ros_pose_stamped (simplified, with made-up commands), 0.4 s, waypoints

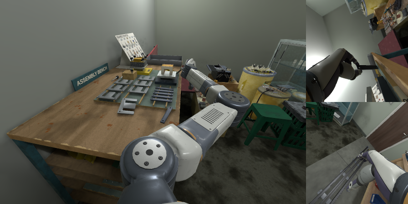R 625 0 61, 0 0 -100, 100 0 0, 96, tips 15 -12 123, 21 106 124, 4 106 125, -13 107 122, -28 104 102. L 381 940 81, -27 93 -24, -93 -31 -17, 3, tips 16 -34 124, 15 -61 125, 7 -45 63, -10 -43 56, -22 -42 51. Base. Head 83 31. Camera 61 89 340, 10 85 -52, 99 -12 0
right_pose: {position: {x: 0.6249, y: 0.0001, z: 0.0612}, orientation: {x: -0.707, y: -0.707, z: 0.000, w: 0.000}}
right_gripper: {position: 0.0960}
right_thumb: {thumb_x: 0.0149, thumb_y: -0.0120, thumb_z: 0.1231}
right_index: {index_x: 0.0211, index_y: 0.1056, index_z: 0.1242}
right_middle: {middle_x: 0.0039, middle_y: 0.1063, middle_z: 0.1253}
right_ring: {ring_x: -0.0125, ring_y: 0.1067, ring_z: 0.1216}
right_little: {little_x: -0.0281, little_y: 0.1044, little_z: 0.1022}
left_pose: {position: {x: 0.3813, y: 0.9402, z: 0.0813}, orientation: {x: -0.668, y: 0.414, z: 0.459, w: 0.415}}
left_gripper: {position: 0.0035}
left_thumb: {thumb_x: 0.0159, thumb_y: -0.0344, thumb_z: 0.1242}
left_index: {index_x: 0.0154, index_y: -0.0610, index_z: 0.1251}
left_middle: {middle_x: 0.0067, middle_y: -0.0448, middle_z: 0.0630}
left_ring: {ring_x: -0.0102, ring_y: -0.0431, ring_z: 0.0560}
left_little: {little_x: -0.0221, little_y: -0.0420, little_z: 0.0510}
base: {forward: 0.0000, left: 0.0000, turn_left: 0.000}
head: {pan: 1.450, tilt: 0.549}

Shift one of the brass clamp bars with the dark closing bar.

right_pose: {position: {x: 0.6250, y: 0.0015, z: 0.0619}, orientation: {x: -0.707, y: -0.707, z: 0.000, w: 0.000}}
left_pose: {position: {x: 0.4029, y: 0.9527, z: 0.0463}, orientation: {x: -0.662, y: 0.424, z: 0.453, w: 0.421}}
left_gripper: {position: 0.0000}
left_thumb: {thumb_x: 0.0169, thumb_y: -0.0604, thumb_z: 0.1132}
left_index: {index_x: 0.0206, index_y: -0.0338, index_z: 0.1128}
left_middle: {middle_x: 0.0066, middle_y: -0.0438, middle_z: 0.0642}
left_ring: {ring_x: -0.0106, ring_y: -0.0426, ring_z: 0.0556}
left_little: {little_x: -0.0216, little_y: -0.0417, little_z: 0.0512}
base: {forward: 0.0004, left: -0.0001, turn_left: 0.000}
